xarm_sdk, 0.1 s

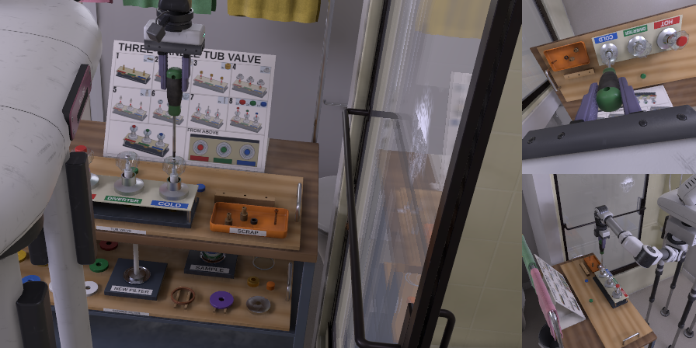R 569 -297 1170, 0 1 -100, 16 99 1, 31. Base. Camera -644 -339 1700, 85 -10 -52, -8 -99 7
arm.set_servo_cartesian([568.5, -297.4, 1170.0, 179.6, 0.1, 170.9])
arm.set_gripper_position(238)
base.move(0.0, 0.0, 0.0)

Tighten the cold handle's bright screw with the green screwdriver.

arm.set_servo_cartesian([568.1, -297.7, 1169.5, 179.5, 0.0, 200.3])
arm.set_gripper_position(165)
base.move(-0.1, 0.0, 0.0)
